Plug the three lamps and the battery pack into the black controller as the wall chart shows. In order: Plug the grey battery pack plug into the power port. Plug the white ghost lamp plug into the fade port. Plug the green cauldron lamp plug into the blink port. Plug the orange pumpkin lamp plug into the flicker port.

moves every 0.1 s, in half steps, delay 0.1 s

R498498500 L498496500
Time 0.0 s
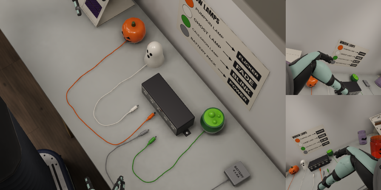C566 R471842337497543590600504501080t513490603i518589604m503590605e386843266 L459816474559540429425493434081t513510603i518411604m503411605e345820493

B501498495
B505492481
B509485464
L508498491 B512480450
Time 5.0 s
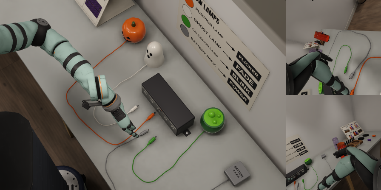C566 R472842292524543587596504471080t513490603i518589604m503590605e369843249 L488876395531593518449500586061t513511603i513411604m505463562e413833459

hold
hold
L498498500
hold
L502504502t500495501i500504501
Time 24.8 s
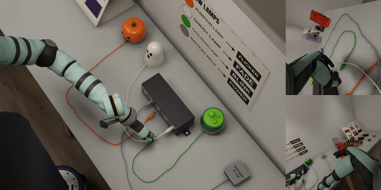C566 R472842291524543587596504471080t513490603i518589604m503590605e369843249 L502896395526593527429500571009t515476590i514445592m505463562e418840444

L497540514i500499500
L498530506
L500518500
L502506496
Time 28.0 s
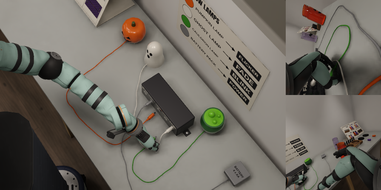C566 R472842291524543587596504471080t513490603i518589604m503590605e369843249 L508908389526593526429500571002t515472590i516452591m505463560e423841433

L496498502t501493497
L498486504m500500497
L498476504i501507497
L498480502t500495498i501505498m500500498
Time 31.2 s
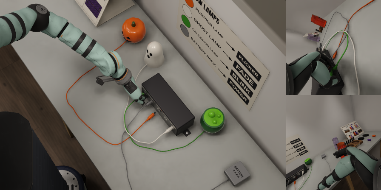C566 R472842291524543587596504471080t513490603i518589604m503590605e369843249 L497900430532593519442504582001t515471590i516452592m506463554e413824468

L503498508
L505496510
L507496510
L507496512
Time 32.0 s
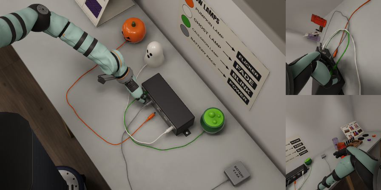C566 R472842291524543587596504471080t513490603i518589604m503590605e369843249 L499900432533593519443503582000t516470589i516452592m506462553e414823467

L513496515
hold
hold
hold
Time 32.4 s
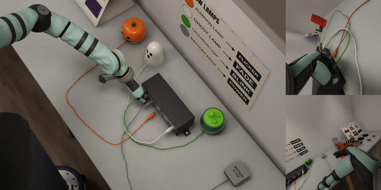C566 R471842291524543587596504471080t513490603i518589604m503590605e369843249 L499900432532593519443503582000t517470589i516452592m506462553e415823467

L505498508
L500496502
L496496498
L494496494
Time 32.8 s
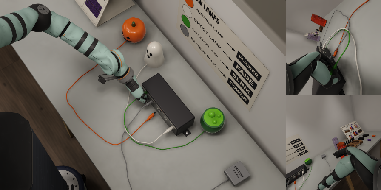C566 R472842291524543587596504471080t513490603i518589604m503590605e369843249 L499900432533593519443503582000t516470589i516452592m506462553e415823467

L494496496
Lt502485491i504517489m500500499
Lt502488493i503514491
Lt502487493i503515491
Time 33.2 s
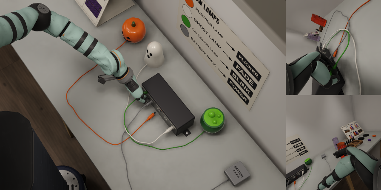C566 R472842292524543587596504471080t513490603i518589604m503590605e369843249 L499900431532593519442504582001t515470589i515452592m506462552e414823468

Lt501489494i502512493
Lt500496498i501505498
L498498498t500500499i499500500
Lt500501500i498499500
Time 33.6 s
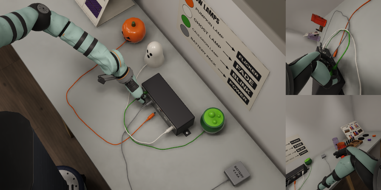C566 R472842292524543587596504471080t513490603i518589604m503590605e369843249 L499900431532593519442504582002t515471590i516451593m506462552e414823468

L496496496t500501500i499498499
L487490491t500502500i499498499
L477484483t500504500i499496499
L476474478500496500500m500500501
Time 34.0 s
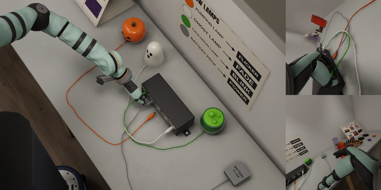C566 R472842292524543587596504471080t513490603i518589604m503590605e369843249 L497898430532593519442503582005t515473590i515449592m506462552e413824468

L484468475500490500500t500501501m500501505
L500478474500478500500m500501507
L514490475500470502500m500501506
L520496477502466502500m500500505
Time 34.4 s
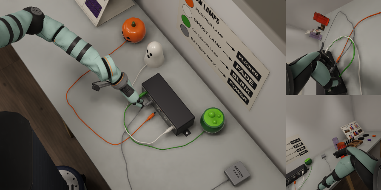C566 R472842292524543587596504471080t513490603i518589604m503590605e369843249 L496894424528593523431503572008t515475591i515446592m506463558e408830465

L522498474502464500500
L522498474502464500500m500500503
L520498475502466500500
L520498475502466500500
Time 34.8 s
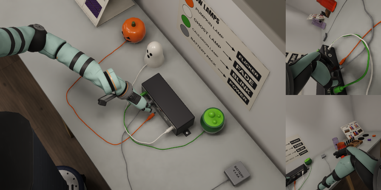C566 R472842292524543587596504471080t513490603i518589604m503590605e369843249 L501894419520593531414502551008t515475591i515446592m506463562e410840454

L522498474502466502500
L522498474502466502500
L520498475502468500500
L511498483502480500500
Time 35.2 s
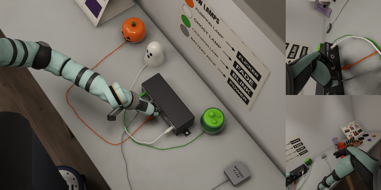C566 R472842292524543587596504471080t513490603i518589604m503590605e369843249 L506894414510593535404500527008t515475591i514446592m506463562e415844440

hold
hold
L498498500
hold
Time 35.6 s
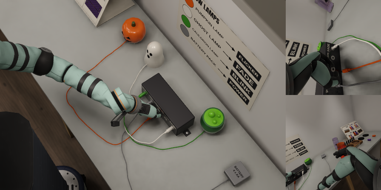C566 R472842291524543587596504471080t513490603i518589604m503590605e369843249 L506894413509593536403500524008t515475591i514446592m506463562e415845438

L500500500t499502500i500498500
L504518502
L506538504498502500500
L504540502t500501500
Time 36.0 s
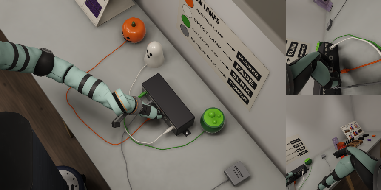C566 R472842291524543587596504471080t513490603i518589604m503590605e369843249 L507899413509593536403500525010t514476591i514444592m506463562e417844437

L498536502500502498500t500501500
L492532503
L490528503
L494516502
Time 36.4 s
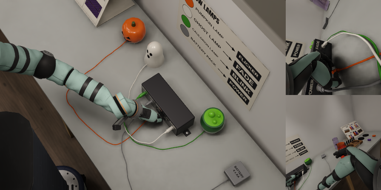C566 R472842291524543587596504471080t513490603i518589604m503590605e369843249 L507907413510593536403501526011t514477591i514444592m506463562e416845435

L496506502
L496504500
hold
hold
L498502502t501495500i501504500
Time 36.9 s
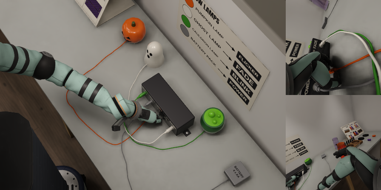C566 R472842291524543587596504471080t513490603i518589604m503590605e369843249 L507908413510593535403501526011t514477590i514444591m506463562e416845435

L498500502500500502500
hold
Li500504501
Li500504501
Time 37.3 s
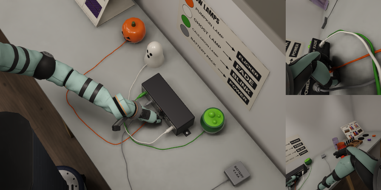C566 R472842291524543587596504471080t513490603i518589604m503590605e369843249 L507908413510593535403500526005t515473590i515447591m506463562e417845435

Lt500503500i500499500
Lt500500499i500501499m500500499
Lt501497498i501504498m500500497
Lt501493498i501507498
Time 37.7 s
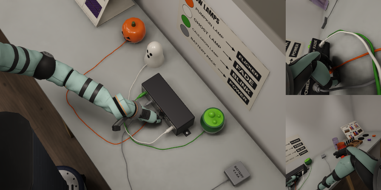C566 R472842291524543587596504471080t513490603i518589604m503590605e369843249 L507908413510593535403500526005t515473590i515448590m506463562e417845435

Lm500500497
Li501506498m500500497
L496498500t500495498
L496492500i501507498m500500497
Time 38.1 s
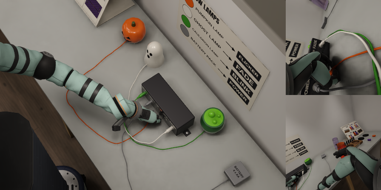C566 R472842291524543587596504471080t513490603i518589604m503590605e369843249 L507908413510593536403500526002t515471589i515450590m506463558e417845435

L494486498t500495498
L494482498t500496499m500500497e497498512
L494482498t500498499i501504498
Lt500499500i501503499m500499498
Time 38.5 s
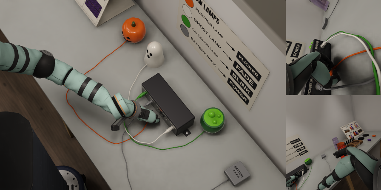C566 R472842291524543587596504471080t513490603i518589604m503590605e369843249 L505905412510593536403500526002t515471590i515451591m506463554e416845437

L498494500
Lm500499500
Lt500496499i500504498m500500501
L498492500500502500500
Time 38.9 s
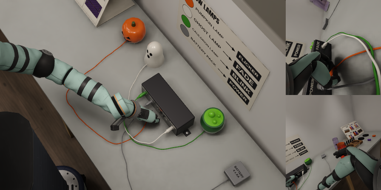C566 R472842291524543587596504471080t513490603i518589604m503590605e369843249 L505905412510593536403500526003t515472590i516451592m506462554e416845437

L496464496500510500500
L493438492500520498500
L497448488498528498500
L501472484498532498500t500495498i501505497
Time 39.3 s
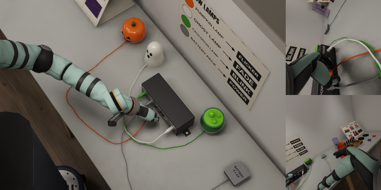C566 R472842291524543587596504471080t513490603i518589604m503590605e369843249 L505897411514593534407501536002t515472590i515451592m506462554e415844441

L505486484498534498500i501506497m500500499
L507492482498534500500t500494498
L507494480498534500500t500493497i501507496
L507496478498536498500i502508496m500500499
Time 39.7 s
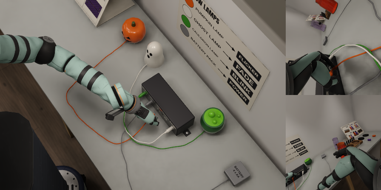C566 R472842292524543587596504471080t513490603i518589604m503590605e369843249 L507894406524593528421502561002t515471590i515451592m506462554e418838447

L507498480498536498500t501493497
L507500484498534498500
L511508489498526498500
L518516497498518500500
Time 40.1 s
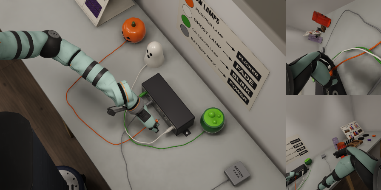C566 R472842292524543587596504471080t513490603i518589604m503590605e369843249 L509895402531593521437503578002t515471590i517451592m506462553e423834449

L520516507500510500500i500507496
L521514515500504500500
L517508515t501494498
L513502511t501497499i501504498
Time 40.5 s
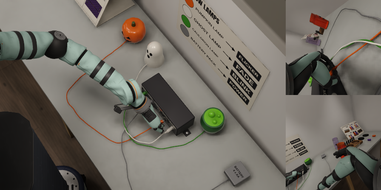C566 R472842291524543587596504471080t513490603i518589604m503590605e369843249 L515900404532593519442504582002t515471590i515451592m506462553e429830445

L506496506t500497499
L502496506m500500501
Lt499495498i501505497
Lt499494498m500499500
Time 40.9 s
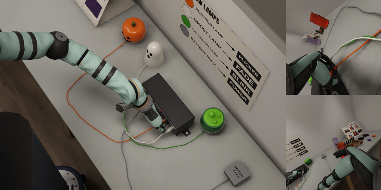C566 R472842291524543587596504471080t513490603i518589604m503590605e369843249 L515900404532593519443504582002t516472590i516451592m506462553e430829445

L500496502t499493497i501507496m500500499
L494496498498500502500t499492497
L488498497496500506500
L490498499491500513500t500494498
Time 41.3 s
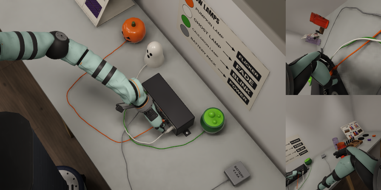C566 R472842292524543587596504471080t513490603i518589604m503590605e369843249 L514900404530594517442503582002t515471590i516451591m506462553e430829445

L498496504487500517500t500497499i500504498
L505496508491500513500m500500501
L509496507
Lm500500502
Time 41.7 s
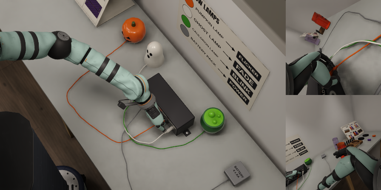C566 R472842292524543587596504471080t513490603i518589604m503590605e369843249 L515900404522597511442504581002t515472591i515451591m506462553e432828443

hold
Lt500496498i501505497
Lt500495498m500500499
Lt500492497i501507496
L502496504t501486493i503513492
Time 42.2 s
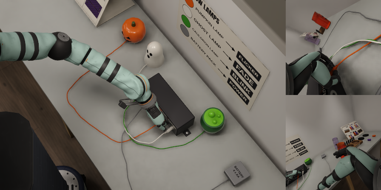C566 R472842291524543587596504471080t513490603i518589604m503590605e369843249 L515900404522597511442504581002t516471590i515451591m506462554e432828443

Lt502480488i504518487
L502496504
Li504519486
L502496506
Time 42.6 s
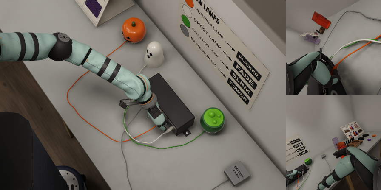C566 R472842291524543587596504471080t513490603i518589604m503590605e369843249 L516900404522597511442504582000t516470590i516451591m506462553e432828443

L503496508i504519486m500500499
L503496510
L505498512
L507498514
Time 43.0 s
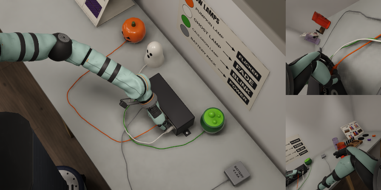C566 R472842291524543587596504471080t513490603i518589604m503590605e369843249 L516900405522597511442504582000t517470590i516451591m506462553e433828442

L509496515
L511496517
L513496517
L511498517
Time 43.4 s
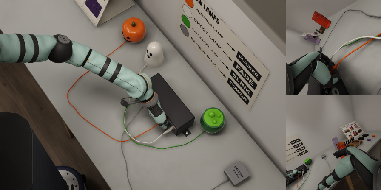C566 R472842291524543587596504471080t513490603i518589604m503590605e369843249 L517900406522597511443504582000t517469589i516451591m506463552e433828441

L511498517
hold
L511498515
hold
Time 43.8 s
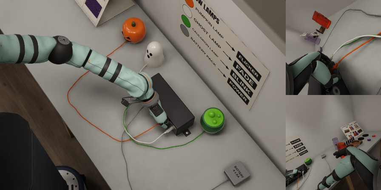C566 R471842291524543587596504471080t513490603i518589604m503590605e369843249 L517900406522597511443504582000t518469589i516451591m506463552e434828440

hold
L505496508
L500496502
L496498498
L494496496e501494508
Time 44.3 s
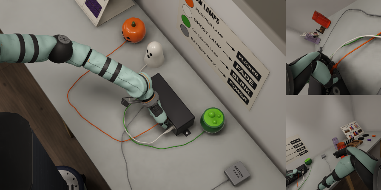C566 R472842292524543587596504471080t513490603i518589604m503590605e369843249 L517900406522597512442503582000t517469589i516451591m506463552e433828442

L494496496e502494506
hold
Lt501485492i503516490
hold
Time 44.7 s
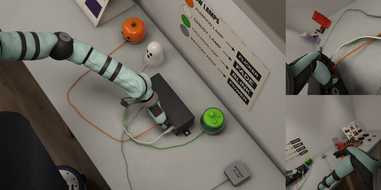C566 R472842292524543587596504471080t513490603i518589604m503590605e369843249 L517900406522597511442504581000t516469589i515451591m506463552e433827442

Lt501488493i502513492
L498496498t500496498i500505498
L500496498t500501500i499500500
Li499499500
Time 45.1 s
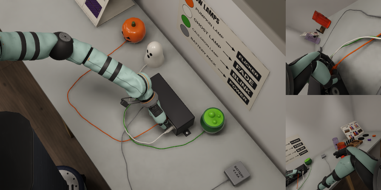C566 R472842292524543587596504471080t513490603i518589604m503590605e369843249 L517900406522597511442504581001t516470590i516451592m506463552e433827442

Lt500501499i500498499
L490494495t500501499i500498499
L481490489t500502500i500497499
L477480485t500502500
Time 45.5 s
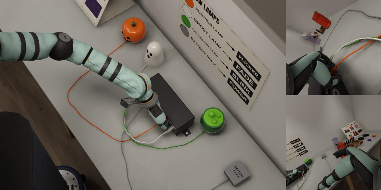C566 R472842291524543587596504471080t513490603i518589604m503590605e369843249 L516899404522597511442504581005t516473589i515449591m506463552e433826444

L473468486m500501503
L473462486t499501501m500500505
L475462486t499501501m500500505
L483474491m500500505
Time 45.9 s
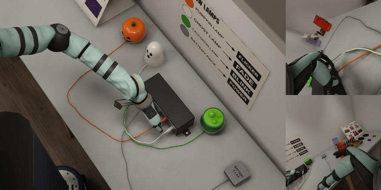C566 R472842291524543587596504471080t513490603i518589604m503590605e369843249 L511894402522597512442503581007t516474590i515447591m506463555e431824450

Lm500500505
hold
Li499499501
L494496502t499503500i499497500
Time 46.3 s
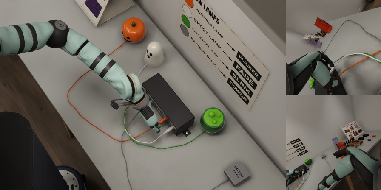C566 R472842292524543587596504471080t513490603i518589604m503590605e369843249 L509891400522597511442504581008t515475590i515446591m506463561e430823452

L471488518502500498500t498509500i498491500
L446480536504500496500t498513501i498487500
L437478544504500496500t499513503i499485503
L435478544504500496500t499511503i499490503
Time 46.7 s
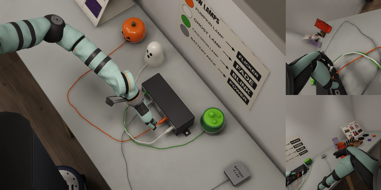C566 R472842291524543587596504471080t513490603i518589604m503590605e369843249 L502888405524596514442503581023t513485591i513436592m506463562e422822462

L435478544504500496500
L435480542504500498500
L437480542506500498500t500501500
L437480544506500496500
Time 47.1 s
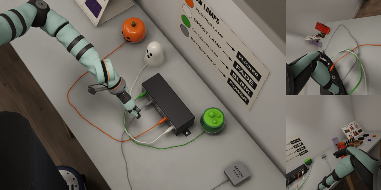C566 R472842292524543587596504471080t513490603i518589604m503590605e369843249 L488883415527595517442502581035t513493594i513428594m506463562e409819474

L437478542504502496500
L435478542504502496500
L437478544504500496500
L437480544506500498500
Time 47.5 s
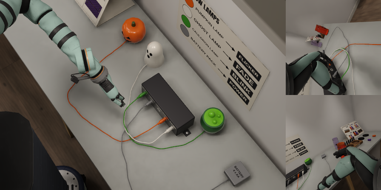C566 R472842292524543587596504471080t513490603i518589604m503590605e369843249 L476880424531593519442502582035t513493594i513428594m506463562e399814480

L437480542506500498500
L442480538504500496500
L464488524
hold
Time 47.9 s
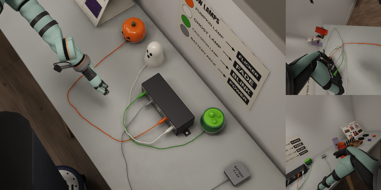C566 R472842292524543587596504471080t513490603i518589604m503590605e369843249 L461875434534591523442501582035t513493594i513428594m506463562e384804487

hold
hold
hold
hold
